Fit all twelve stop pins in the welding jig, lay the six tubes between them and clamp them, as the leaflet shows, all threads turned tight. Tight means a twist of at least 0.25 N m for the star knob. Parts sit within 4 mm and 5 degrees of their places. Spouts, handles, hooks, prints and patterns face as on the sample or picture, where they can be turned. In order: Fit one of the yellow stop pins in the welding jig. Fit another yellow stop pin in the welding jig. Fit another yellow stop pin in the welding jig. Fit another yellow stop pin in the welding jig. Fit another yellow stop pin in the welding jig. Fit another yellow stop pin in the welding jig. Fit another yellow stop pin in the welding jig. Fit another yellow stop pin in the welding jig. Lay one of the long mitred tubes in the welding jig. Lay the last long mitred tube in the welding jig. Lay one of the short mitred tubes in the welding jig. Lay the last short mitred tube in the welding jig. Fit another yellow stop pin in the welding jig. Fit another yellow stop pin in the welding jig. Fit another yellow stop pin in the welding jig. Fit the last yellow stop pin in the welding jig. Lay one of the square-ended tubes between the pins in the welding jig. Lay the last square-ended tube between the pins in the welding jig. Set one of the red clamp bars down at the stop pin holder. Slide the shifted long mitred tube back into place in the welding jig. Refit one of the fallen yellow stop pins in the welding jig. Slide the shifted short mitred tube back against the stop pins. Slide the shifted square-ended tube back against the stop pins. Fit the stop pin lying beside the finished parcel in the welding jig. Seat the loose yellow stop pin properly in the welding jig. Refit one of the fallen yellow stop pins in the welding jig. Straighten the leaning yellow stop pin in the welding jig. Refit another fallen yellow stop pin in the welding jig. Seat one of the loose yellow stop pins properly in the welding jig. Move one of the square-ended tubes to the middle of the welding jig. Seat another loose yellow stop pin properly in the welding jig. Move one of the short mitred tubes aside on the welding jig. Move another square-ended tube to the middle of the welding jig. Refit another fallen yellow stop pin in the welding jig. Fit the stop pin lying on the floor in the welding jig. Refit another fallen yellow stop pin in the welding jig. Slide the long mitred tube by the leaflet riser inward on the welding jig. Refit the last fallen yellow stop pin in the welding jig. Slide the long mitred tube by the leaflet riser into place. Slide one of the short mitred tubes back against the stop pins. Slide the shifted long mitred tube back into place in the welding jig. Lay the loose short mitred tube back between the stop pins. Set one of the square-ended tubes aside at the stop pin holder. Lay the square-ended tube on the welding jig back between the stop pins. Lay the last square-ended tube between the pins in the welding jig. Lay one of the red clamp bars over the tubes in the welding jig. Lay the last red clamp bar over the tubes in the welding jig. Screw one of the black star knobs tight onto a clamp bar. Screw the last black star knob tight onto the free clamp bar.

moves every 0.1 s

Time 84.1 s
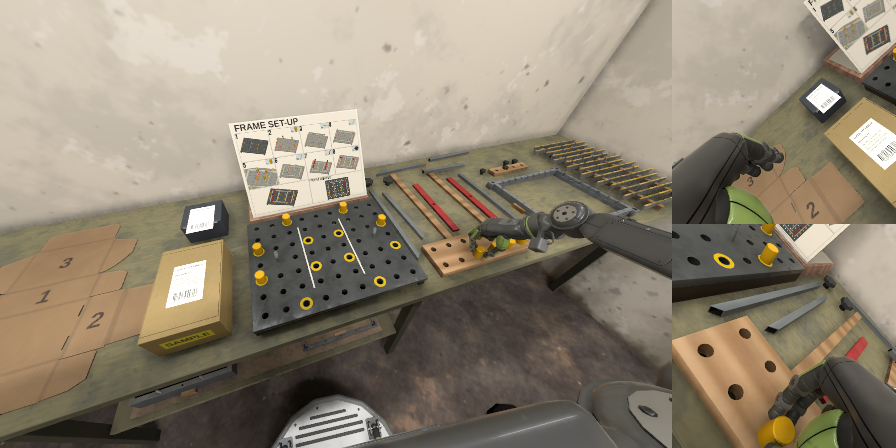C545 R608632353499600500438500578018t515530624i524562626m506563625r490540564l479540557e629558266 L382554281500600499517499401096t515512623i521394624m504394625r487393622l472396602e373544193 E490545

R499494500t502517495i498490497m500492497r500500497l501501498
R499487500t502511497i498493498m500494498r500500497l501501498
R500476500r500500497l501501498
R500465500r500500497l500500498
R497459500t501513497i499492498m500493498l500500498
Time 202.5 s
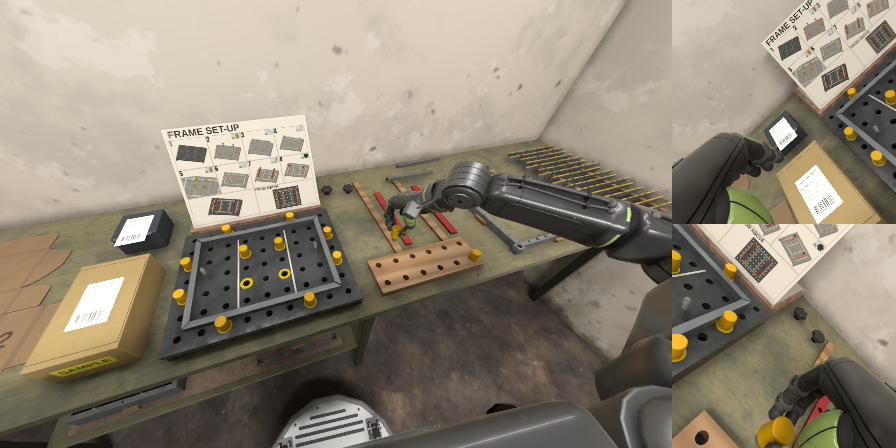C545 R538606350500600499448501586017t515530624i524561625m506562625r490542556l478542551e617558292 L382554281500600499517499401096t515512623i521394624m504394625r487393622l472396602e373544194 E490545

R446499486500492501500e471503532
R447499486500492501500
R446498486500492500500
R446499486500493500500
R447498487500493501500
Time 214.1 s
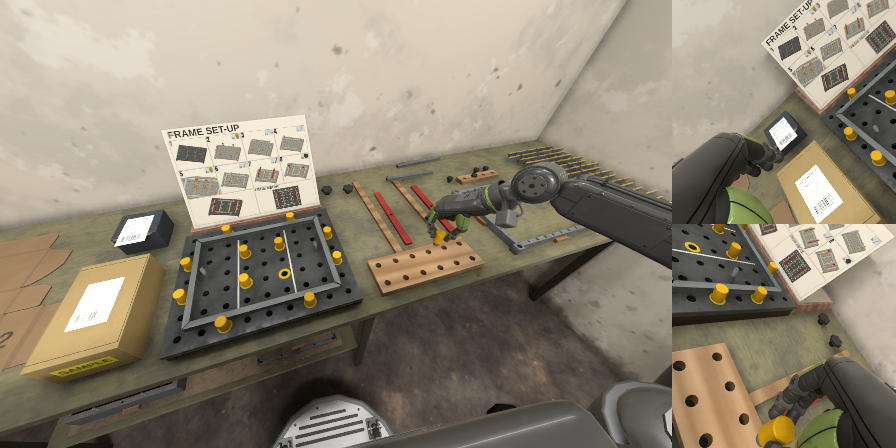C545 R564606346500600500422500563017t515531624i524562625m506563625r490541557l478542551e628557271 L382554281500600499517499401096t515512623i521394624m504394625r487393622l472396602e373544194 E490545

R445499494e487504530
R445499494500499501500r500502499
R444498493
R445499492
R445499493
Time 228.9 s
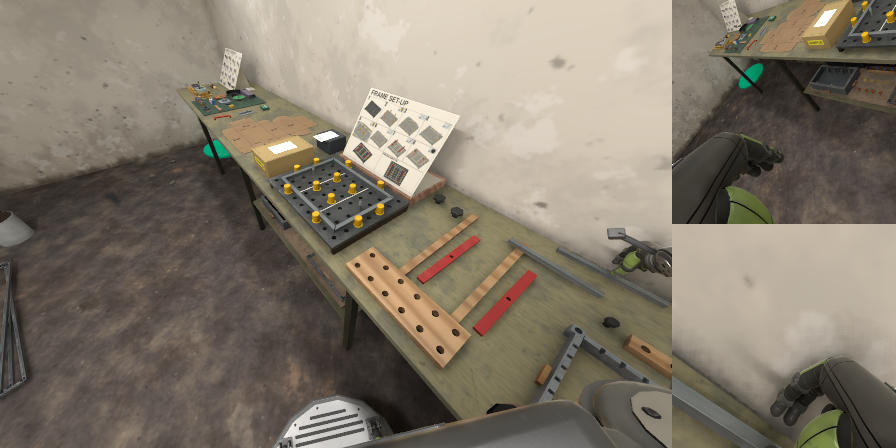C545 R697631338516598513576479561025t515527624i524567626m506566625r490540566l478539559e631556261 L382554281500600499517499401096t515512623i521394624m504394625r487393622l472396602e373544194 E490545

hold
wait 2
R498499501
R497499501
hold
hold
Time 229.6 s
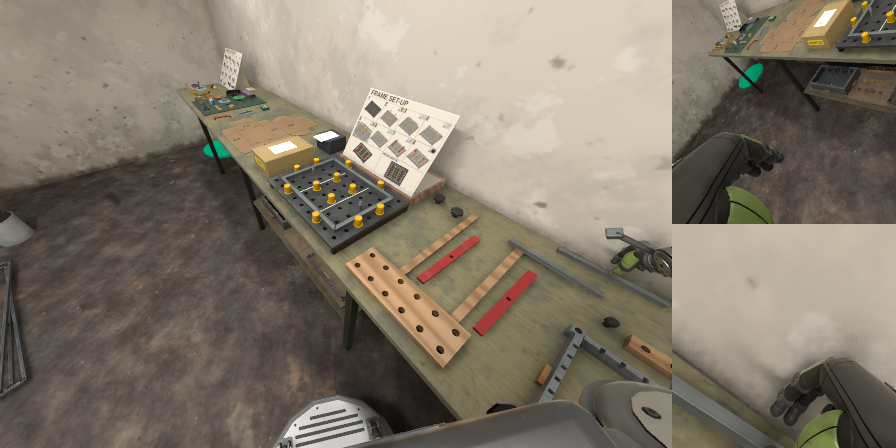C545 R696632338516598513576479562025t515527624i524567626m506566625r490540566l478539559e631556261 L382554281500600499517499401096t515512623i521394624m504394625r487393622l472396602e373544194 E490545

R500499500
R499505499
R499512498
R499516499
R499515500
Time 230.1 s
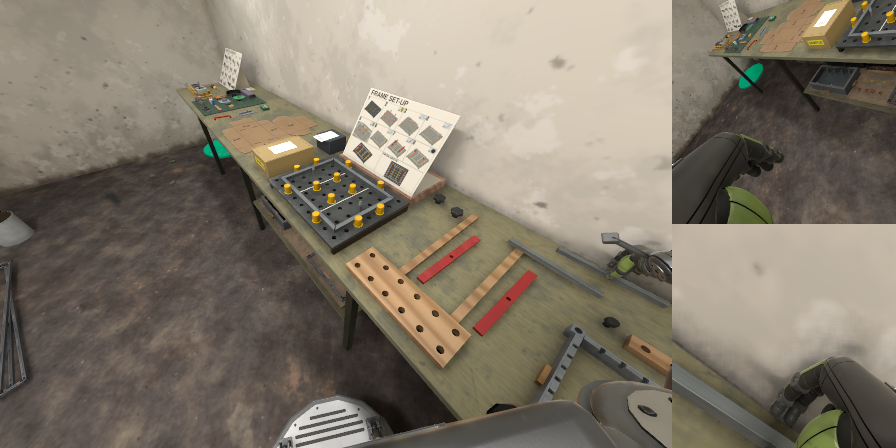C545 R696635337516598513576479561025t515527624i524567626m506566625r490540566l478539559e630558263 L382554281500600499517499401096t515512623i521394624m504394625r487393622l472396602e373544194 E490545

R498509499498500502500
R497503498496500504500
R498501499493500508500
R498501499492500510500
R497500500493500509500t499498501
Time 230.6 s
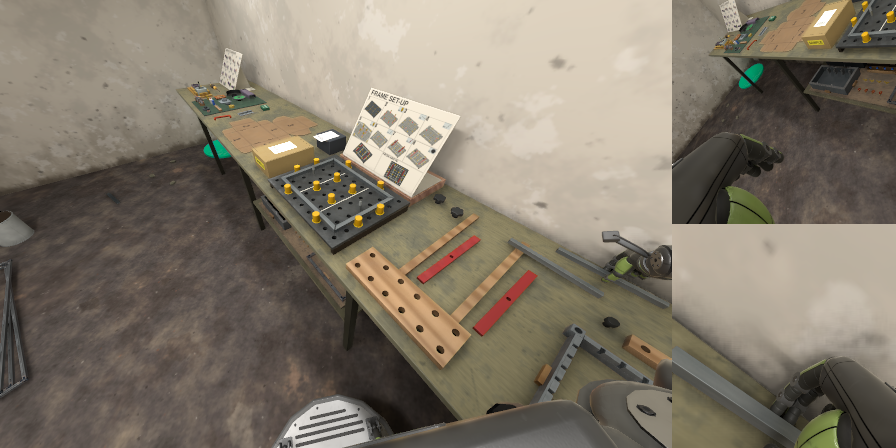C545 R695639336506600504578493562024t515528624i524567626m506567625r490540566l478539559e629560267 L382554281500600499517499401096t515512623i521394624m504394625r487393622l472396602e373544194 E490545

R498499500495500506500
R498499501
R499499500499500501500
hold
hold
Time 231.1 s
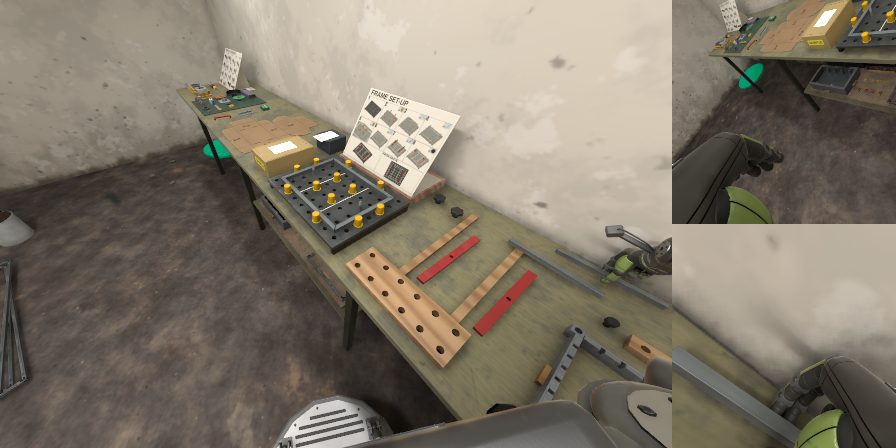C545 R694639336499600499578501562025t515526625i524567626m506567625r490540566l478539559e628562270 L382554281500600499517499401096t515512623i521394624m504394625r487393622l472396602e373544194 E490545

Rt500507499i500494499m500496500
hold
Ri500494500m500495501
Rt500504500i500501500m500495500
R499498500t500503500m500495500
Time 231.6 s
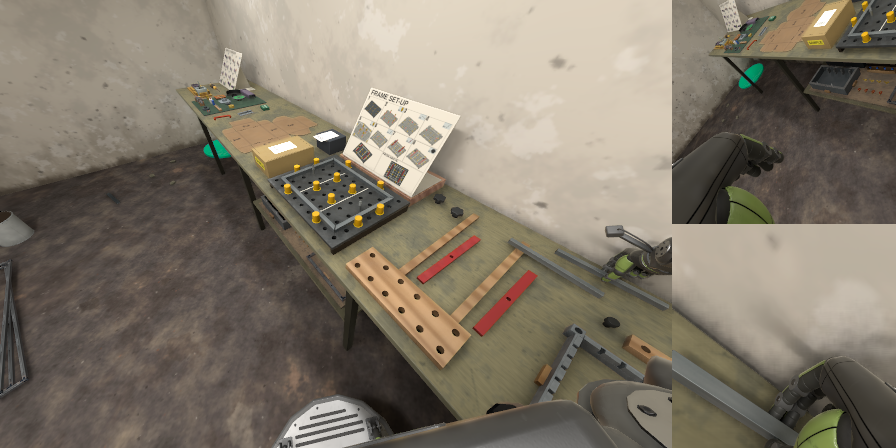C545 R694639336500600499578501562014t515533624i524561625m506562626r490540566l478539559e627562270 L382554281500600499517499401096t515512623i521394624m504394625r487393622l472396602e373544194 E490545

Rt500498501m500494500
Rt501504498i500495499m500497498r500500499
Rt501511496i499492498m500495497r500500497l500500498
Rt502519494i499490498m500494496l501500497
Rt501516495r500500497
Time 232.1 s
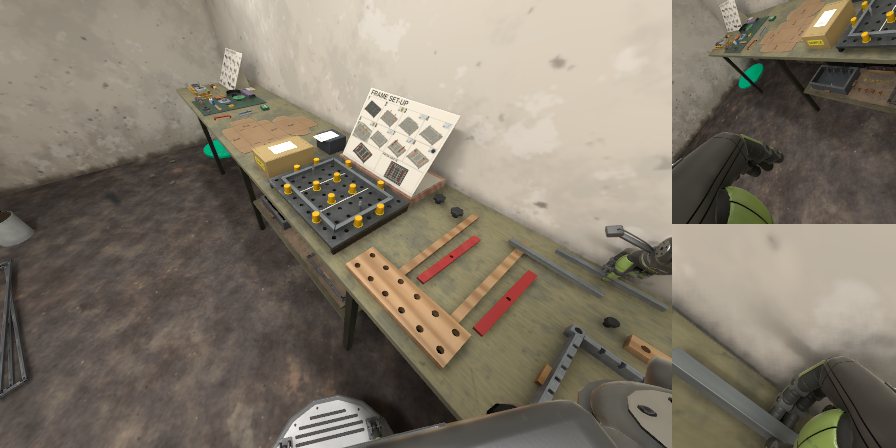C545 R694639336500600499578501562011t515534624i524560625m506560625r490540564l479539558e627562270 L382554281500600499517499401096t515512623i521394624m504394625r487393622l472396602e373544194 E490545

R499497500m499493497r500500497l501501497
R499490500i498492498r500500497
R500480500r500500497l500500498
R500466500r500500497l500500498
R499456499
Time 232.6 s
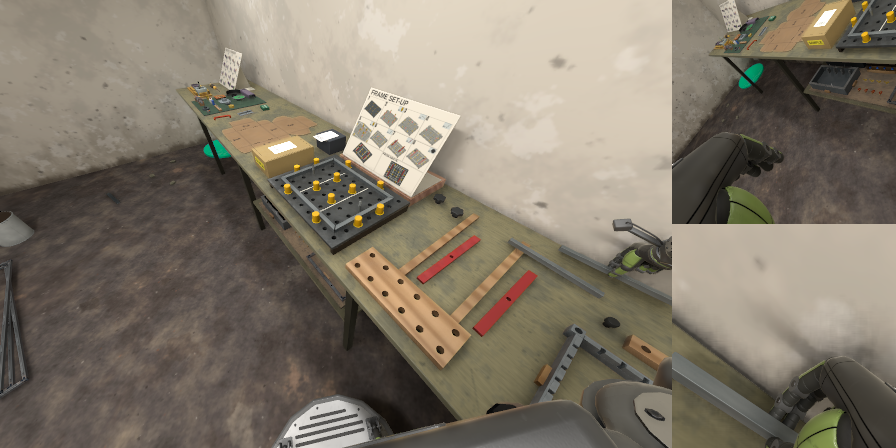C545 R694632336500600499578501562010t515535624i523560626m506560625r491540560l479540554e629559266 L382554281500600499517499401096t515512623i521394624m504394625r487393622l472396602e373544194 E490545

R499451499i499492497r500501497l500501498
R498451500500499500500
R492453501500497500500
R483457502500495500500r499501499l500501499
R467471504500491500500
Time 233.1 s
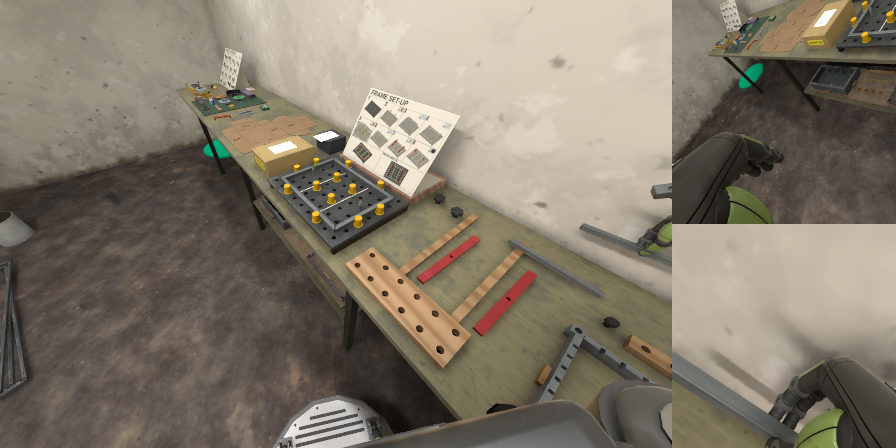C545 R692609336500600500576500565010t514535624i523560625m506560625r491541557l479541552e631552257 L382554281500600499517499401096t515512623i521394624m504394625r487393622l472396602e373544194 E490545

R452486507500486500500
R444495508500484500500r500501499l500500499e503496477
R442498508500484501500e501499480
R442500508500483501500
R442500508500483501500
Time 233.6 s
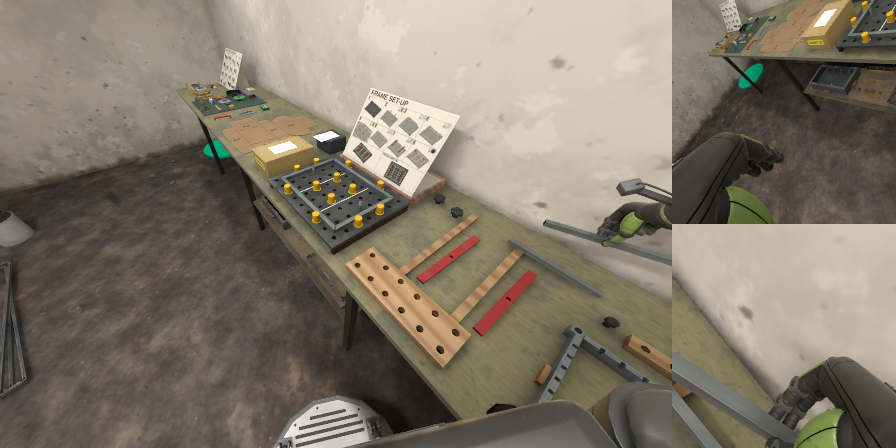C545 R667604340500600500558500582010t514535624i523560625m506560625r490542556l478542551e632550246 L382554281500600499517499401096t515512623i521394624m504394625r487393622l472396602e373544194 E490545

R442500508500483501500
R441500508500483501500
R442499508500483500500
R442499508500483500500
R443499508500483501500
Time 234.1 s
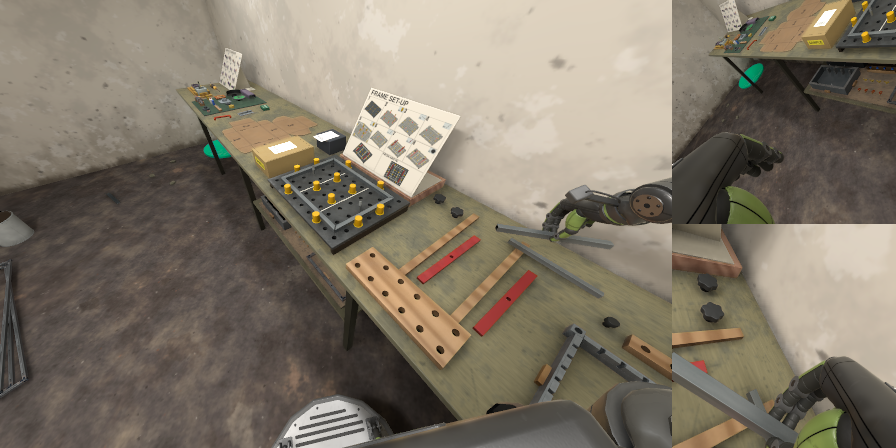C545 R633604345501600500526500596010t514535624i523560625m506560625r490542556l478542551e632549245 L382554281500600499517499401096t515512623i521394624m504394625r487393622l472396602e373544194 E490545

R443499508500483501500
R443499508500484501500
R443499508500484500500
R442499508500483500500
R442499508500483500500
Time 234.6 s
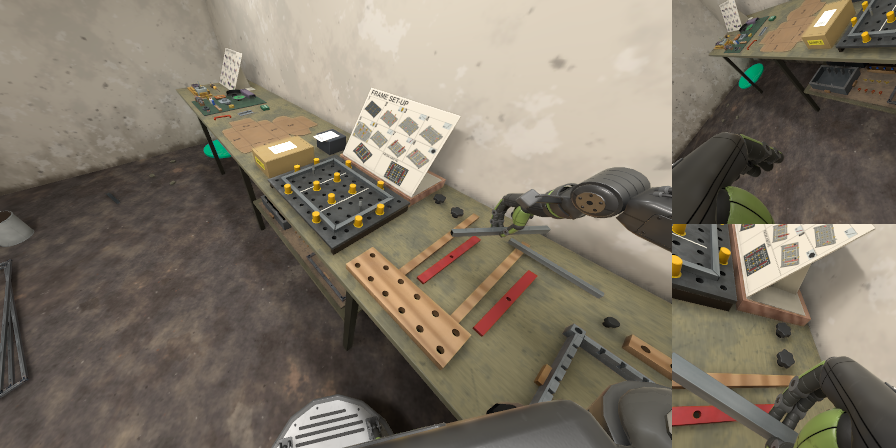C545 R603604349500600500496500600010t514535624i523560625m506560625r490542556l478542551e632551254 L382554281500600499517499401096t515512623i521394624m504394625r487393622l472396602e373544194 E490545

R443499508500483501500
R444499508499484501500
R445500507499484500500
R449501507500485500500
R465506504501490501500e494503522
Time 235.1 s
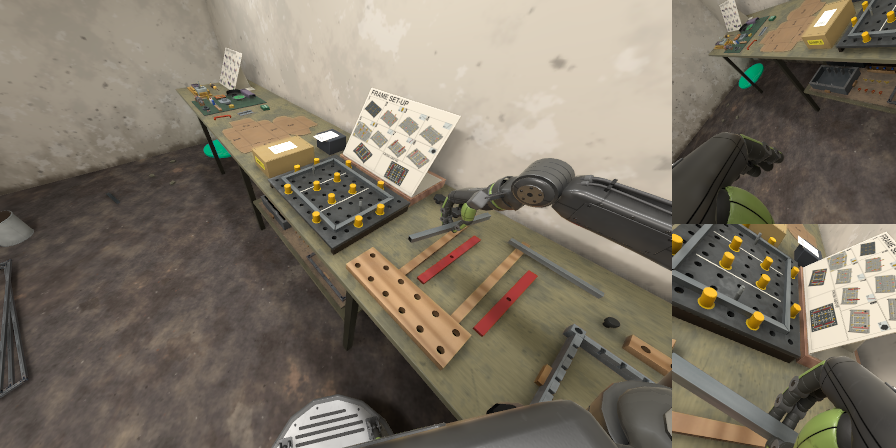C545 R574604353500600499467501594010t514535624i523560625m506560625r490542556l478542551e628556270 L382554281500600499517499401096t515512623i521394624m504394625r487393622l472396602e373544194 E490545

R482511502500495501500
R494507501500498500500
R499503499500499500500
hold
hold
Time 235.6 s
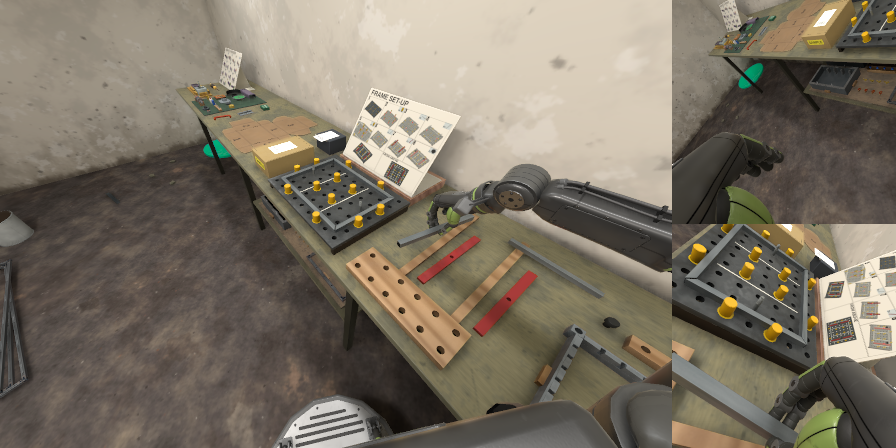C545 R569608353500600499462500592010t514535624i523560625m506560625r490542556l478542551e627556273 L382554281500600499517499401096t515512623i521394624m504394625r487393622l472396602e373544193 E490545

R500499500
hold
R501499500
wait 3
B502502498
B508507493
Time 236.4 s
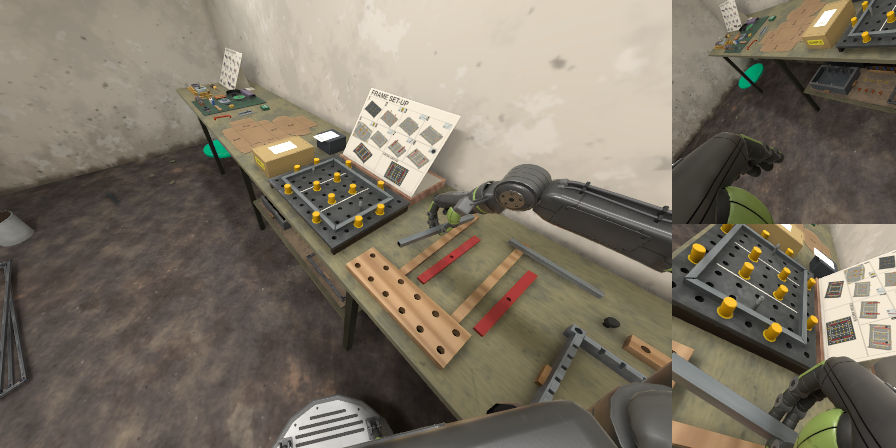C545 R569608354500600499462500592010t514535624i523560625m506560625r490542556l478542551e627556273 L382554281500600499517499401096t515512623i521394624m504394625r487393622l472396602e373544194 E490545

B517513484
B527520476
B535526469
B543531463
R498500502 B548534457
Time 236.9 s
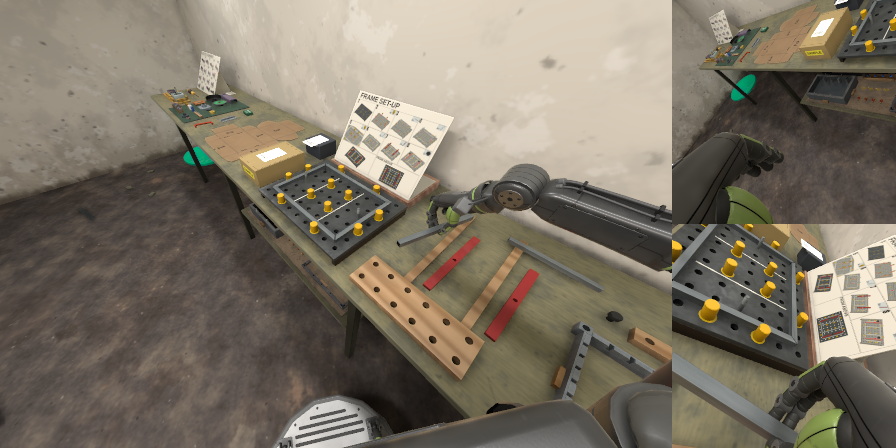C545 R568608354500600499462500592010t514535624i523560625m506560625r490542556l478542551e626556274 L382554281500600499517499401096t515512623i521394624m504394625r487393622l472396602e372544195 E490545

B552537454
B555538452
B555538452
B553538452
B551537454
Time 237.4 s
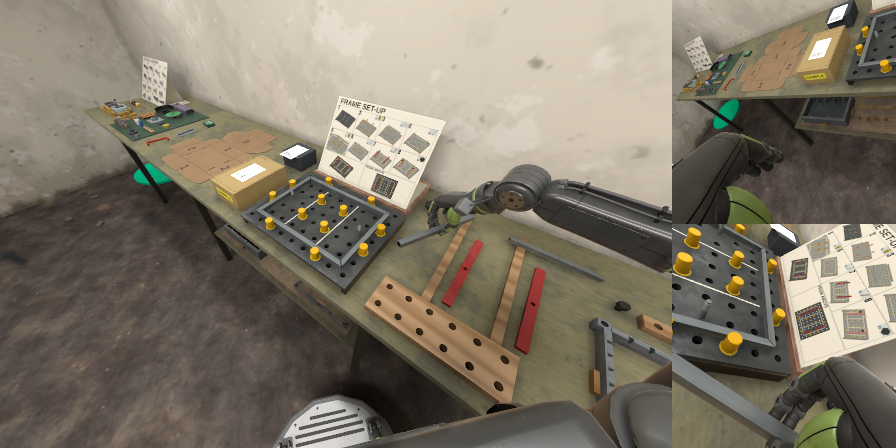C545 R569608354500600499462500592010t514535624i523560625m506560625r490542556l478542551e627556273 L382554281500600499517499401096t515512623i521394624m504394625r487393622l472396602e373544193 E490545

Rt501514495i499491496m500494497r500501500 B546533459
B540528465
B533523471
B524518478
B515512486
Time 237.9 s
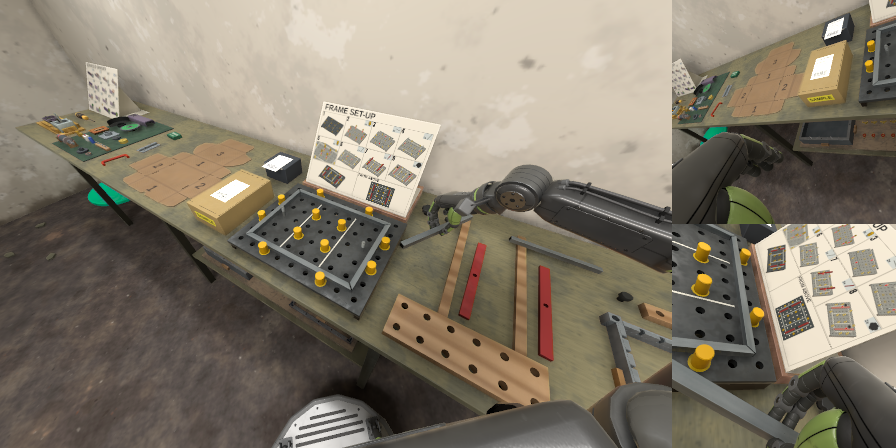C546 R570608353500600499462501592010t514534624i524559624m506560625r490543556l478542551e628556271 L383554280501600499517499401096t515512623i521394624m504394625r487393622l472396602e374544192 E490545

B506505494
hold
hold
hold
hold
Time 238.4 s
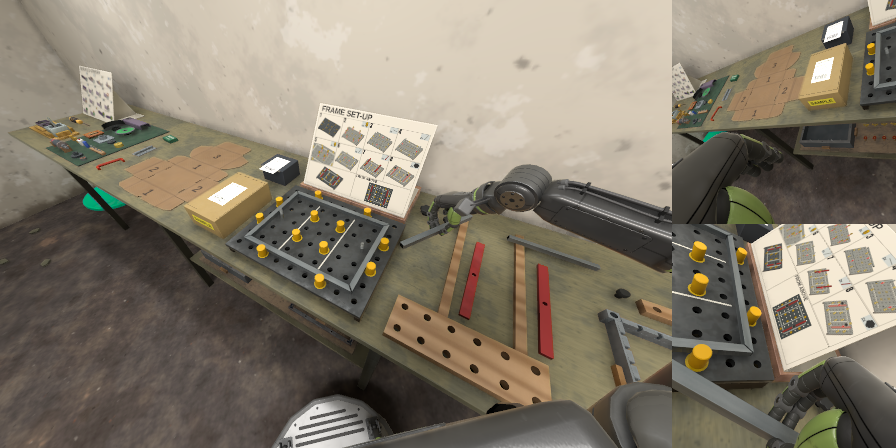C545 R569608354499600500462500592010t514534624i524559624m506560625r490543556l478542551e627556273 L382554281500600499517499401096t515512623i521394624m504394625r487393622l472396602e373544194 E490545

hold
hold
hold
hold
R494499500500498500500
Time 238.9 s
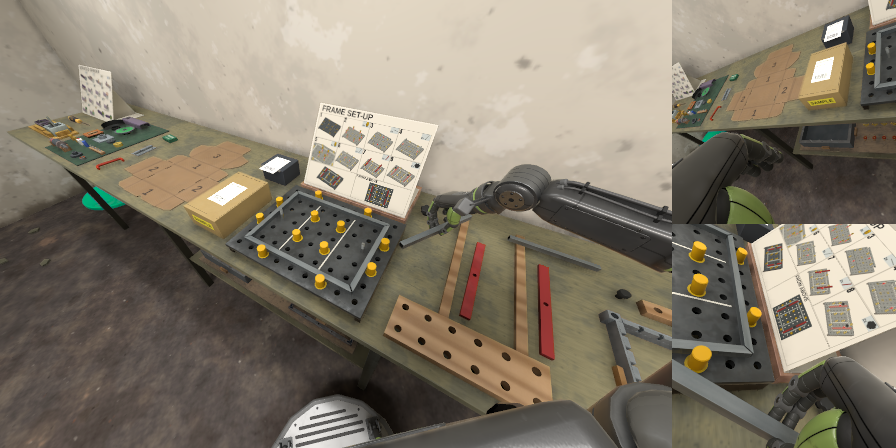C545 R569608354500600499462500592010t514534624i524559624m506560625r490543556l478542551e627556273 L382554281500600499517499401096t515512623i521394624m504394625r487393622l472396602e373544194 E490545

R485500502500495500500
R471501504500492500500t503515495i498493498m500494498
R459502505500489500500
R452503506500487500500
R451503506500485500500
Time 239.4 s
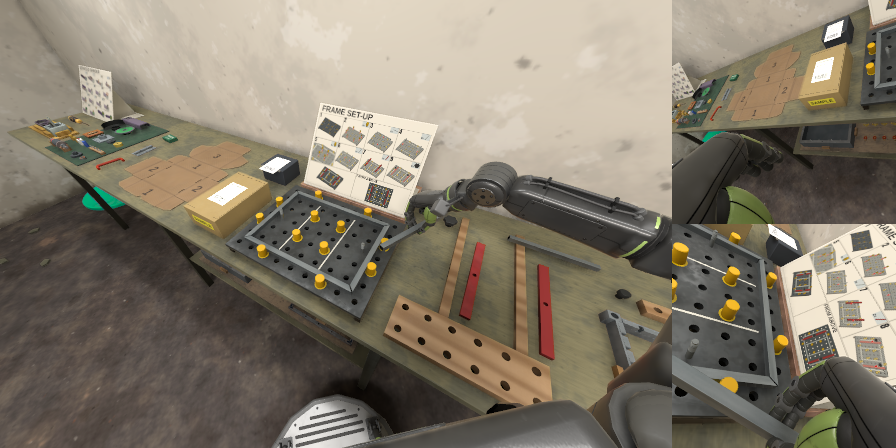C545 R555609355500600499450501586010t514534624i523559625m506560625r490543556l478542551e622559284 L382554281500600499517499401096t515512623i521394624m504394625r487393622l472396602e373544193 E490545

R450502506501485500500
R450502506501485500500e474505533
R451502505500486500500e473504531
R450502505500486501500e470505530
R450502505500486501500
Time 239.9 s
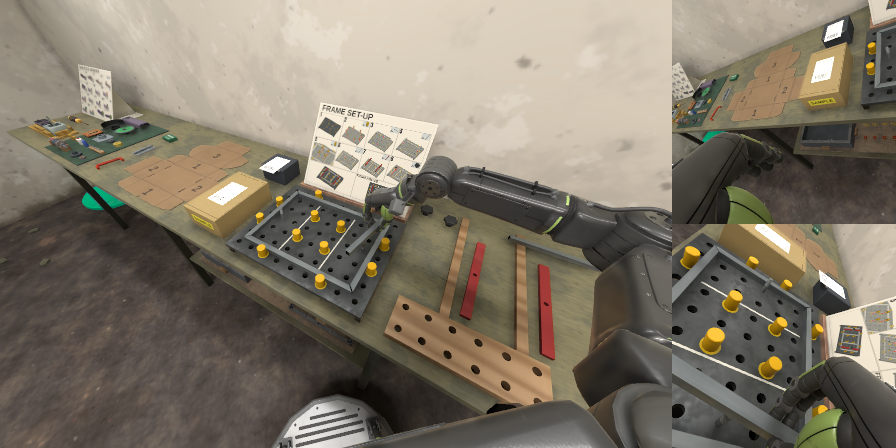C545 R526611359500600499426501568010t514534624i523559625m506560626r490543556l478542551e607563302 L382554281500600499517499401096t515512623i521394624m504394625r487393622l472396602e373544193 E490545

R451503506500485500500
R457509505501487500500
R464514504501490501500
R479516502500494501500
R492514500500497500500
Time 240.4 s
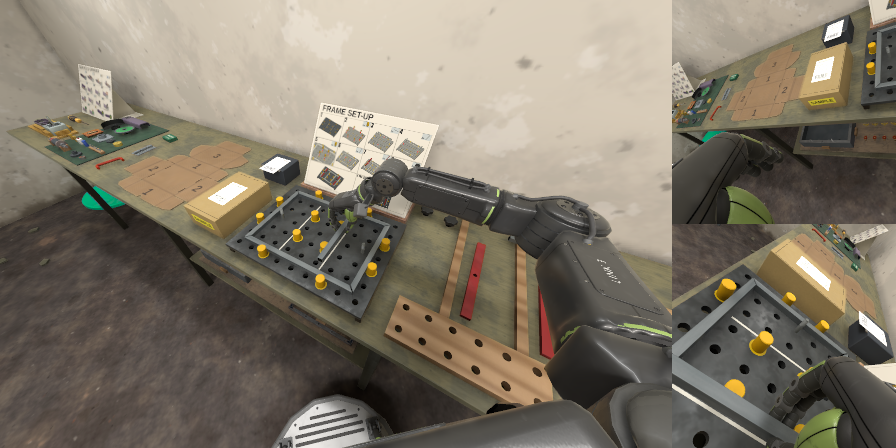C545 R505617362500600499414500551010t514534624i523559625m506560626r490543556l478542551e592568312 L382554281500600499517499401096t515512623i521394624m504394625r487393622l472396602e374544193 E490545

R500508499
hold
hold
hold
hold
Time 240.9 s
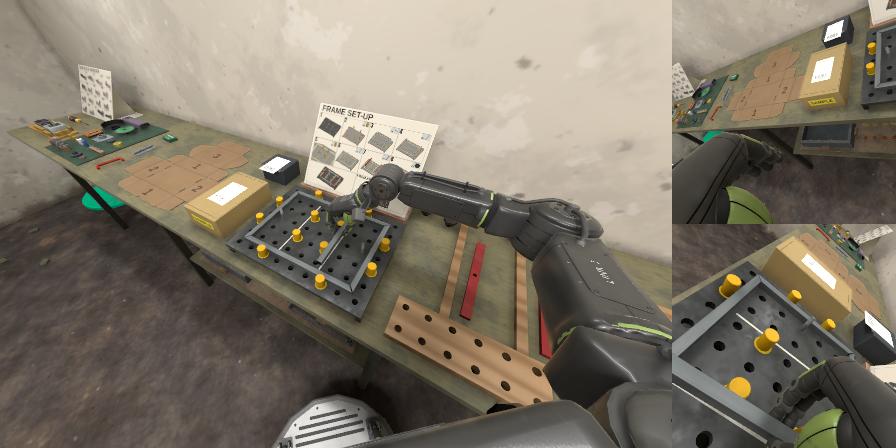C545 R504620362500600499413501550010t514534624i523559625m506560626r490543556l478542551e591569312 L382554281500600499517499401096t515512623i521394624m504394625r487393622l472396602e373544193 E490545

hold
R502498499
hold
R502498498
hold
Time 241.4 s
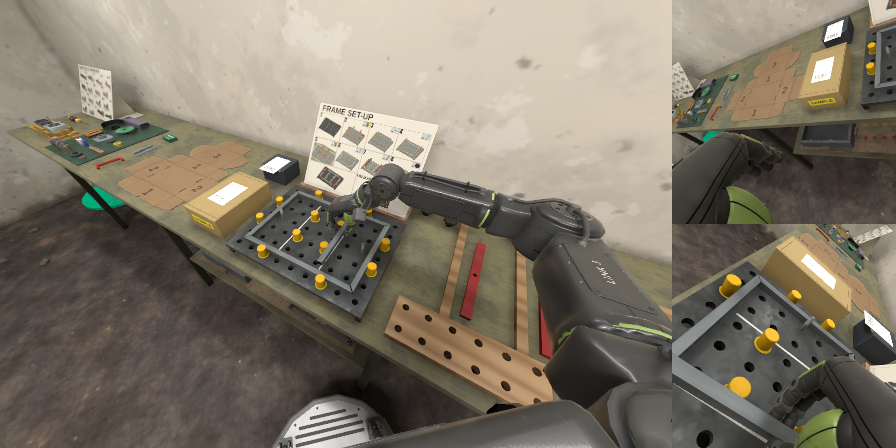C545 R505620362500600499413500550010t514534624i523559625m506560626r490543556l478542551e591569312 L382554281500600499517499401096t515512623i521394624m504394625r487393622l472396602e374544193 E490545

R501498499
hold
R501500500501500501500
R500502500501501503500
R500506500501502503500
R500510500500502502500
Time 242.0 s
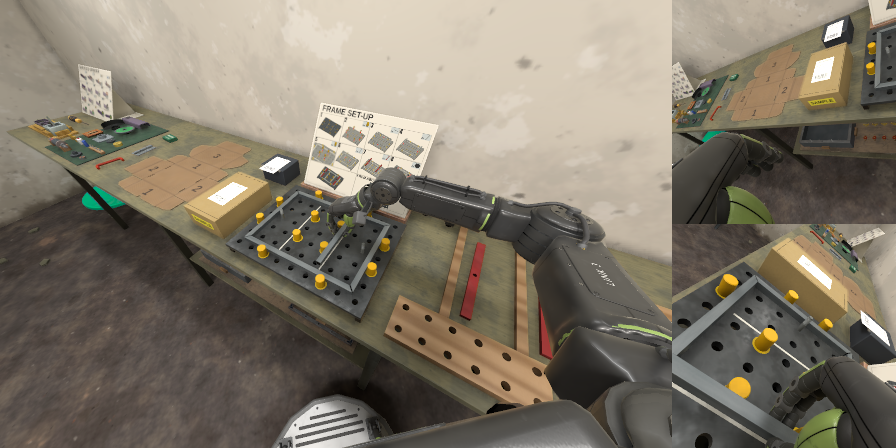C545 R504622362497600500414497552010t514534624i523559625m506560626r490543556l478542551e592570312 L382554281500600499517499401096t515512623i521394624m504394625r487393622l472396602e374544193 E490545

R500512500500501501500
R501511500i499491496m500493497e499502500
R501509499
R501508499
R500507499
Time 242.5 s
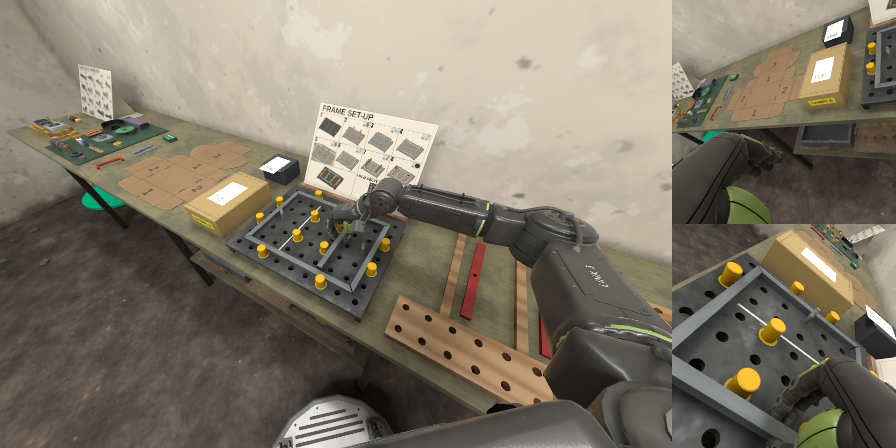C545 R504628362497600500415497552010t514534624i523559624m507560625r490543556l478542551e591572311 L382554281500600499517499401096t515512623i521394624m504394625r487393622l472396602e374544193 E490545

R499506500
R499503500
hold
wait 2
R502499500t502507498i500496499m499497499
Rt501500500i500500501m500499500
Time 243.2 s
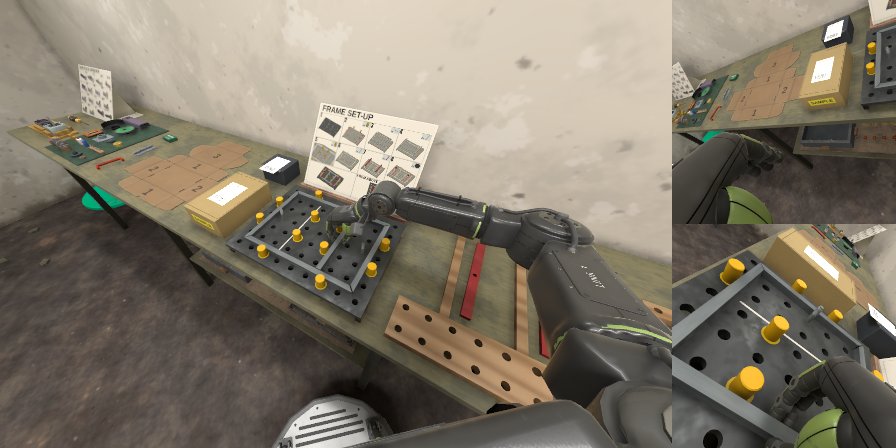C545 R503629363497600500415497552010t514534624i523559624m506560625r490543556l478542551e590573311 L382554281500600499517499401096t515512623i521394624m504394625r487393622l472396602e374544193 E490545

R501499499t500498500i500502500m500502500
Rt500496500i500504500m500504500
Rt500495500i500506500m500507500r500499502l500499501
Rt500495500i500506500m500506500r500500504l501497503
Ri500503500r500499503l501498505
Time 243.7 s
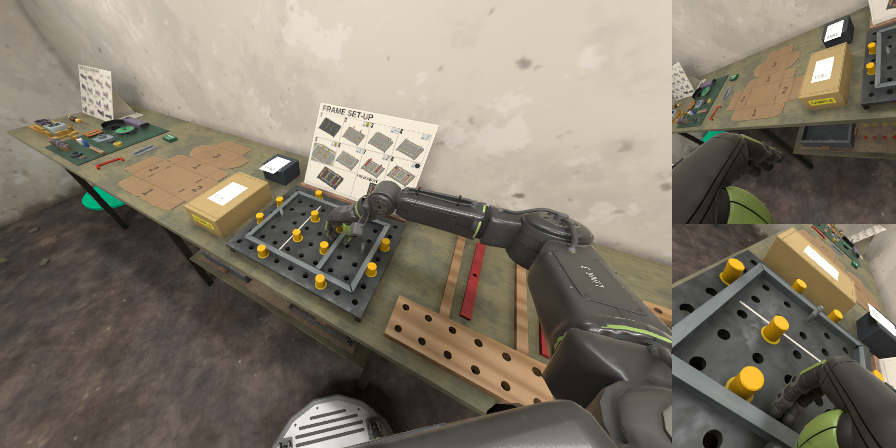C545 R503629363497600500415497552021t514529624i524564625m506565626r490542557l478541551e590573311 L382554281500600499517499401096t515512623i521394624m504394625r487393622l472396602e374544193 E490545

Rm500501499r500498506
R501495499r500498505
R501487499m500499500l500501503
R503475500t501500500r500500502l500500503
R506463499500501501500r500500502
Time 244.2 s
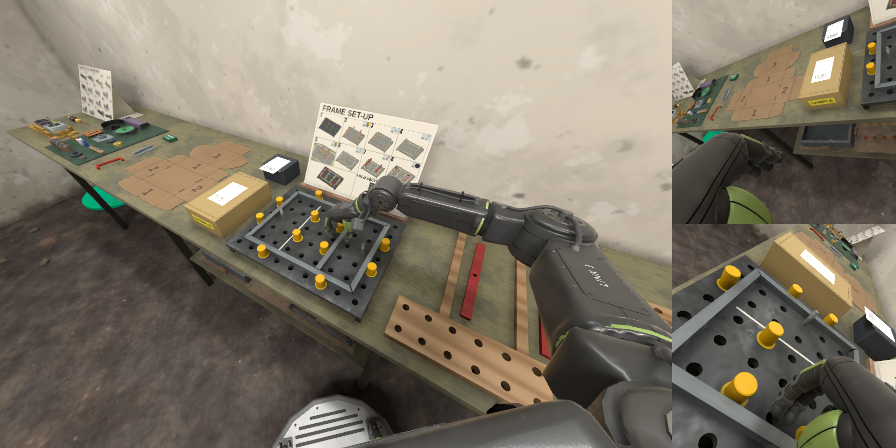C545 R504624363497600500415497552025t514527624i524566625m506567625r490540564l478540558e591571312 L382554281500600499517499401096t515512623i521394624m504394625r487393622l472396602e374544193 E490545

R517461498500504501500
R533471498500508500500l500500501
R546483498499512500500e532486481
R553493498499514500500
R556498498499514500500
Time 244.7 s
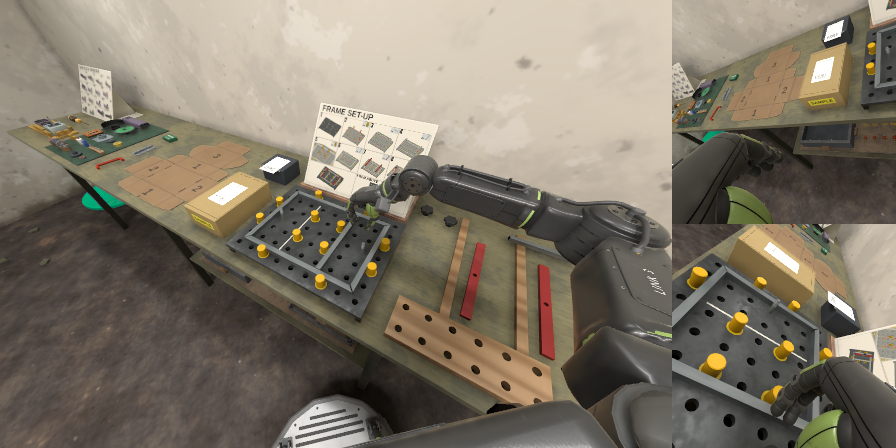C545 R521611362496600501424497565025t515527624i524566625m506567625r490540566l478539559e605564304 L382554281500600499517499401096t515512623i521394624m504394625r487393622l472396602e373544193 E490545

R557500498499514500500
R556499498499514500500
R555499497499514500500
R555500497499514500500
R555500498500514500500
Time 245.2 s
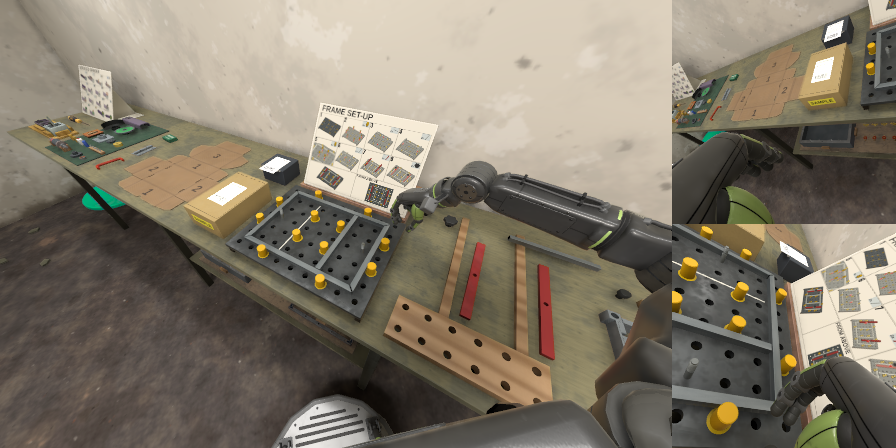C545 R548612361496600500442498581025t515527624i524566625m506567625r490540566l478539559e620561287 L382554281500600499517499401096t515512623i521394624m504394625r487393622l472396602e373544193 E490545

R556500498500514500500
R555499498499514500500
R556499498499515500500
R555500498499514500500
R556500498500514500500
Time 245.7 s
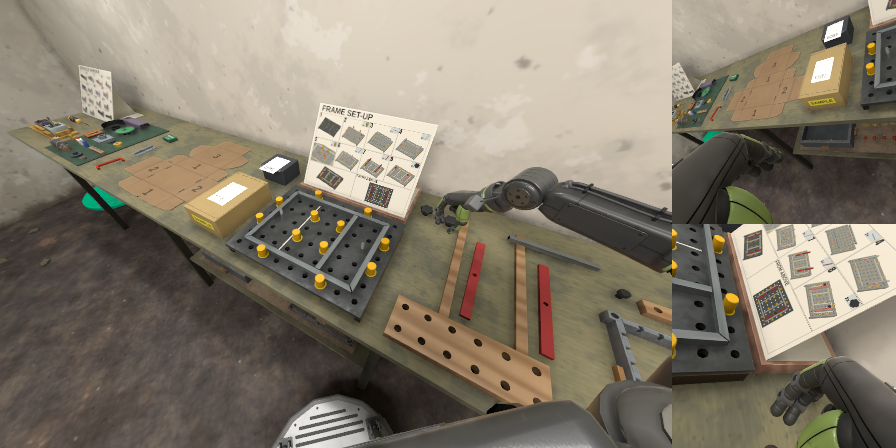C545 R580612360496600500468498595025t515527624i524566625m506567625r490540566l478539559e628557271 L382554281500600499517499401096t515512623i521394624m504394625r487393622l472396602e373544194 E490545

R555500498500514500500
R555499499500514501500
R555499499499515500500
R555499498499515500500
R555499498500514500500
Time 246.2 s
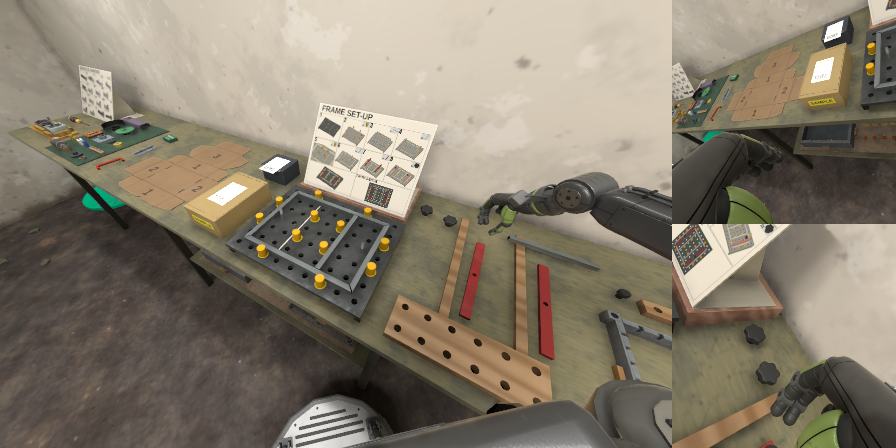C545 R610612359495600501494499600025t515527624i524566625m506567625r490540566l478539559e631554261 L382554281500600499517499401096t515512623i521394624m504394625r487393622l472396602e373544194 E490545

R556500499500514500500
R554500499499514500500
R555500498500515500500
R555499498500514500500
R555500498500514500500
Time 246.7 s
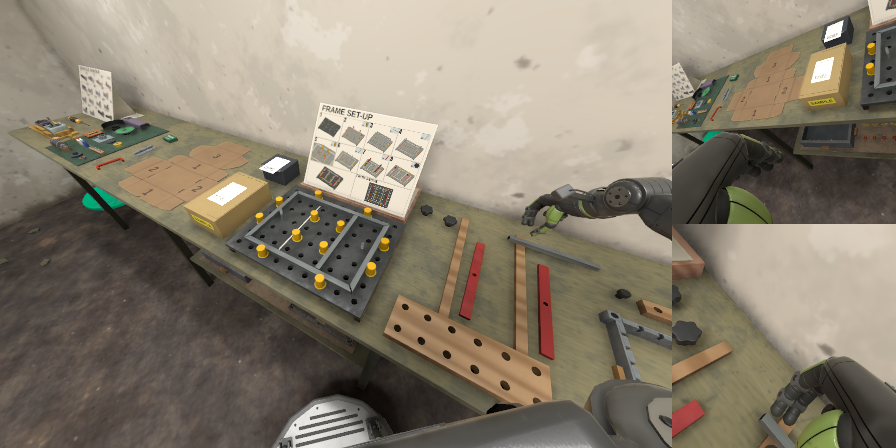C545 R640612358494600502521499598025t515527624i524566625m506567625r490540566l478539559e631553259 L382554281500600499517499401096t515512623i521394624m504394625r487393622l472396602e373544194 E490545

R553501498500514500500
R549506498500513500500
R544514499500512500500
R535523500500509500500
R524531500500507500500
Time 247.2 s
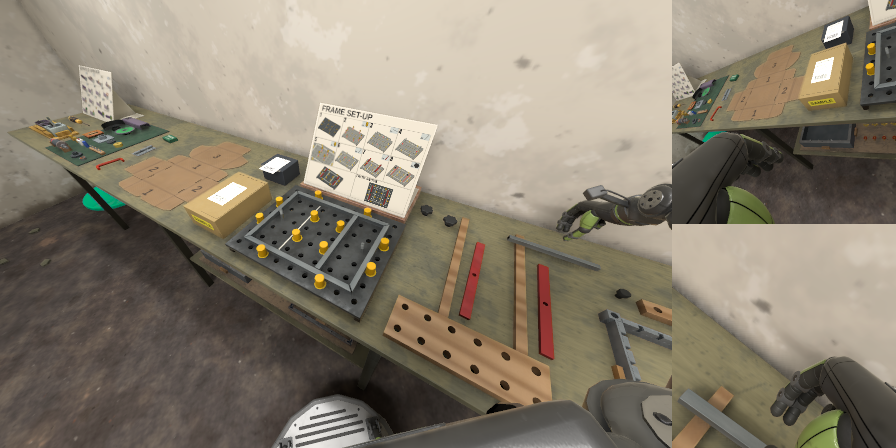C545 R665618357494600503542500591025t515527624i524566625m506567625r490540566l478539559e630556265 L382554281500600499517499401096t515512623i521394624m504394625r487393622l472396602e373544194 E490545

R513531500
R505526500500502499500e497505510
R501515500
R500505500
hold
